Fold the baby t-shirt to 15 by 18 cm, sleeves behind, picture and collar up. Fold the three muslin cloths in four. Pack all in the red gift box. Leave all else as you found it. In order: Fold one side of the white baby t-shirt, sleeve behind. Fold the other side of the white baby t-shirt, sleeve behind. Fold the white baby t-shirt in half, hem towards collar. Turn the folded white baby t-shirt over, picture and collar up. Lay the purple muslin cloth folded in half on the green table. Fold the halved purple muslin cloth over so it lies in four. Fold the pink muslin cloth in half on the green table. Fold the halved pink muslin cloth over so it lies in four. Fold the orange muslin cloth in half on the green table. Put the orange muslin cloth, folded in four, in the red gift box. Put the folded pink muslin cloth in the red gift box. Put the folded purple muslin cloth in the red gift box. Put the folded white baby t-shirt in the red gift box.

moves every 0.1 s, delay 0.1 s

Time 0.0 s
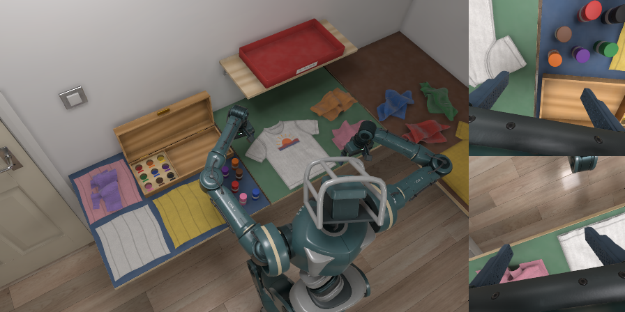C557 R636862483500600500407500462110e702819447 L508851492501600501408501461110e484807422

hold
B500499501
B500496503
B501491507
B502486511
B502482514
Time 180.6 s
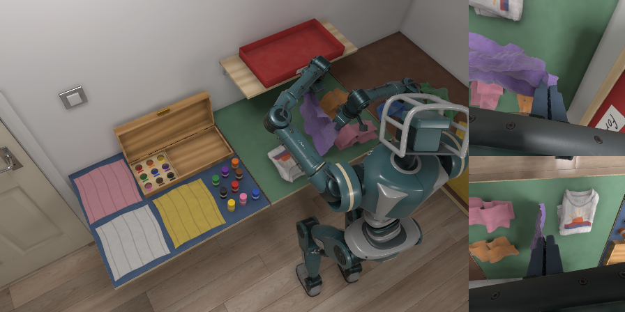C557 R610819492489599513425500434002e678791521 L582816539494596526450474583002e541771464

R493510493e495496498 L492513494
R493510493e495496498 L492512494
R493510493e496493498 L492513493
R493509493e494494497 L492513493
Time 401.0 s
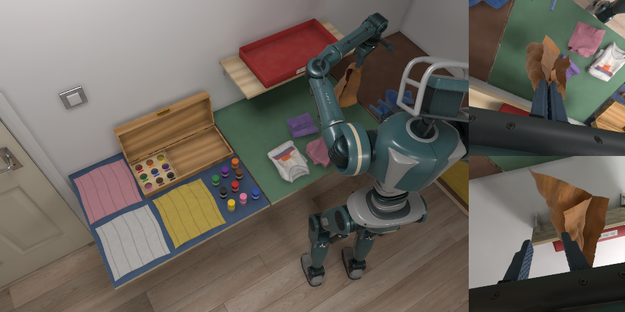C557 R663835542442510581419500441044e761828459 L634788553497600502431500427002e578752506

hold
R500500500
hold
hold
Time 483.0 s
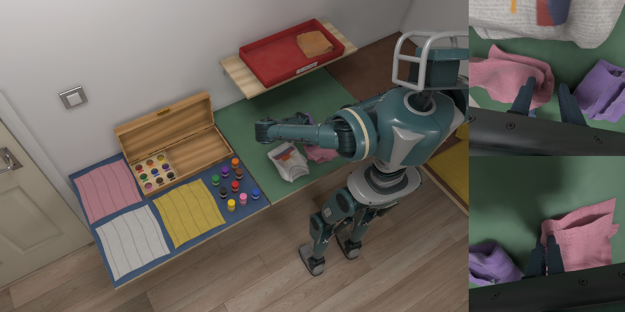C557 R613891524466593488535501406004e701809542 L595885522534593513465500594035e534794469

L500493500
L500493501
L500495501
L500497500
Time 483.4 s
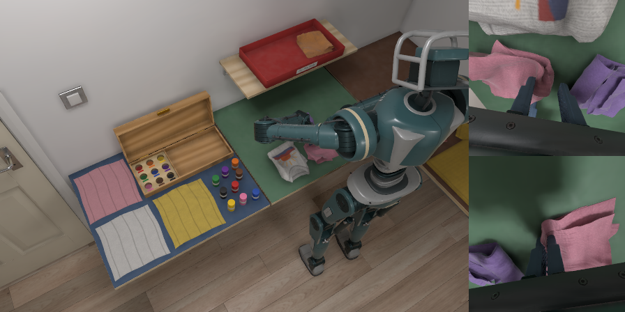C557 R613891524466593488535501406004e701809542 L595882522534593513464500593035e533793468

hold
hold
hold
L499497498501500500500
L498495496502500501500
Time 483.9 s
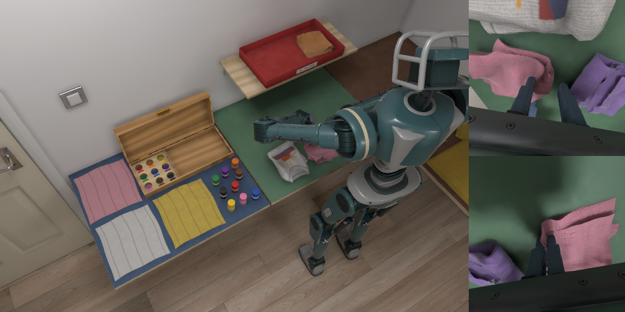C557 R613891524466593488535501406004e701809542 L595882522534593513465500594035e533792468

L497494496502500501500
L497494496502500501500
L497493496502500501500
L498494496502500501500
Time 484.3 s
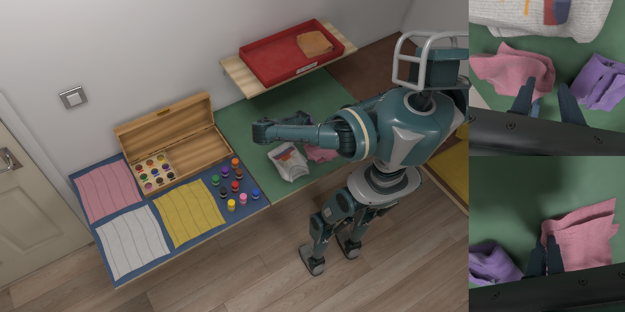C557 R613891524466593488535501406004e701809542 L594879520532593516465496593035e531791465

L498496498
hold
hold
hold
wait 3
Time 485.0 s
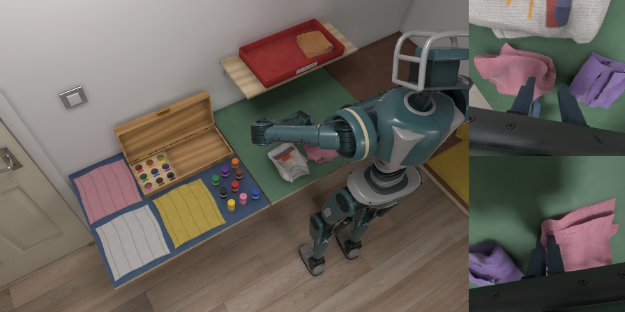C557 R613891524466593488535501406004e701809542 L593878520531593517465495593035e530790464

L502500497501500500473
L503501492
L504501488501500500500
L504502487502500501500
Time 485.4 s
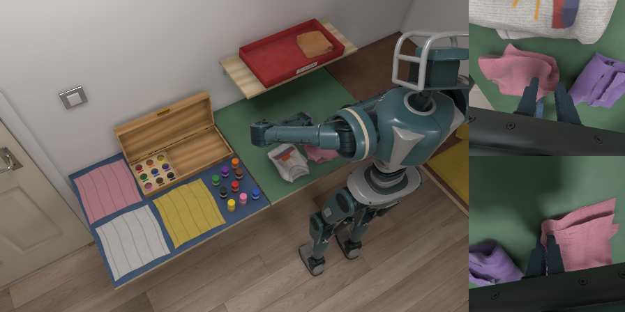C557 R613891524466593488535501406004e701809542 L594878517531593518465494593021e530790462

L504502488502500501500
L504503490502500500500
L503503494502500500500
L502505497502500501500
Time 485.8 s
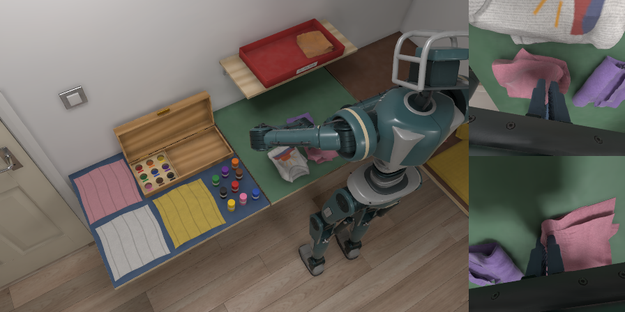C557 R613891524466593488535501406004e701809542 L596879513531593521465491593007e529791459

L502507499502500501500
L502510500502500501500
L502512500502500501500
L502512501
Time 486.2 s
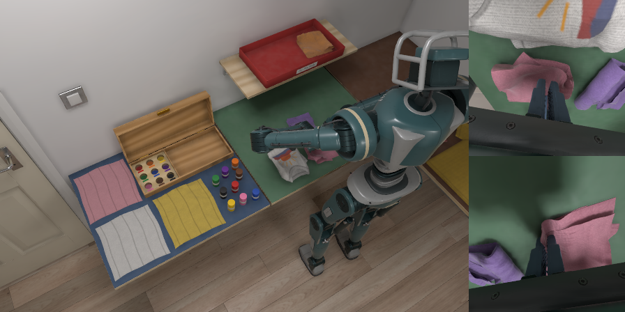C557 R613891524466593488535501406004e701809542 L597882512529593524465487593007e530794458

L501511504501500500500
L500510505e503502507
L499507505e502501507
L499504505
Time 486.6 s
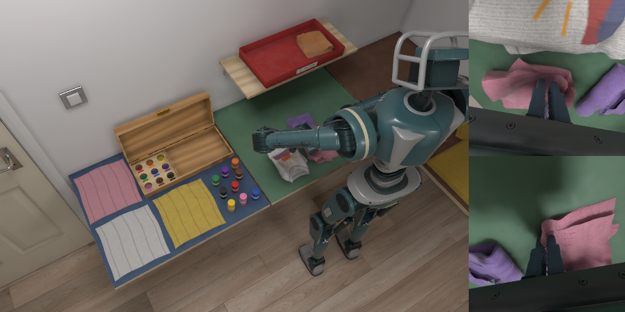C557 R613891524466593488535501406004e701809542 L597887514529592525465486593007e532796459

L499502503500500500497
hold
hold
L500500500500500500508
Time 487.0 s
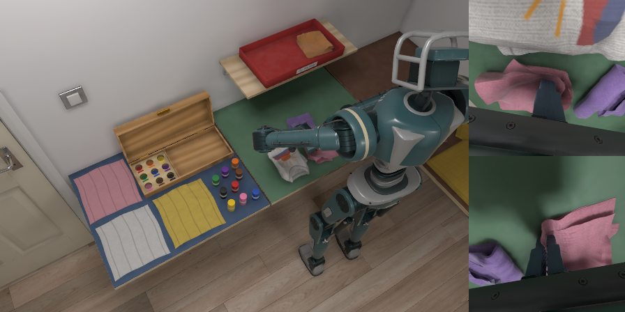C557 R613891524466593488535501406004e701810542 L597887515529592525465486593000e532796460

hold
hold
hold
L500503501
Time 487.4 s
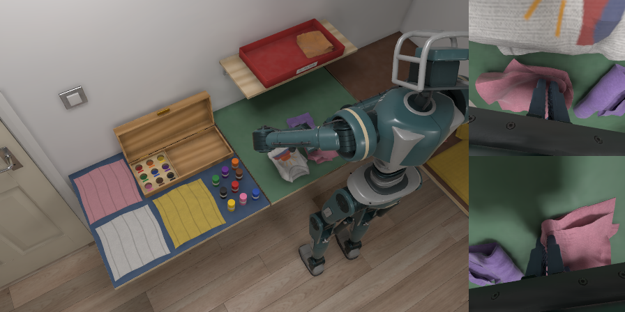C557 R613891524466593488535501406004e701810542 L597887515529592525465486593006e532796460

L500506502
L501507503
L501506503
hold
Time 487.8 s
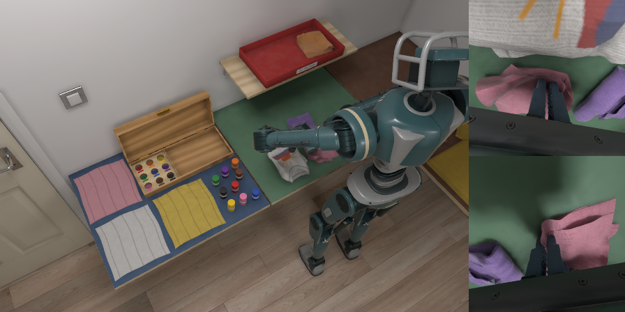C557 R613891524466593488535501406004e701810542 L597889515529592525465486593006e533797461

hold
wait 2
L498501503500500500511
L498501505
L498501504
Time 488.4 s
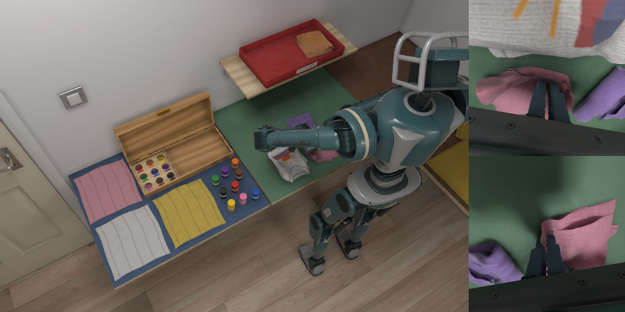C557 R613891524466593488535501406004e701810542 L597890516529592525465486593011e533798462

hold
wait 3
L498501503500500501512
L498501505
L498501504
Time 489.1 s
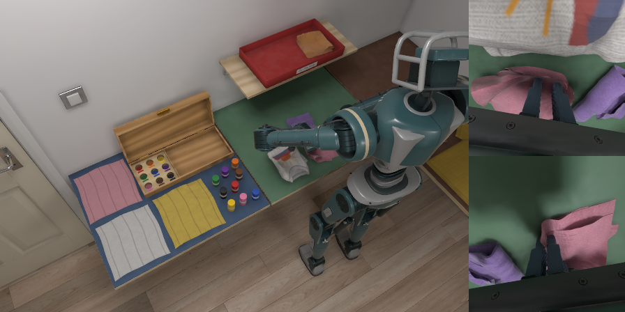C557 R613891524466593488535501406004e701810542 L597889517529592525465486593019e533797463

hold
hold
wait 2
L498501503500499500511
L497501505
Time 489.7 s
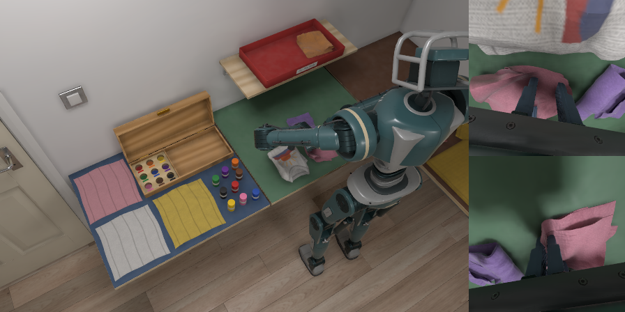C557 R613891524466593488535501406004e701810542 L596889518529592525465486593028e534797463

L498501505500500500500
hold
hold
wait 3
L500502500495500498496
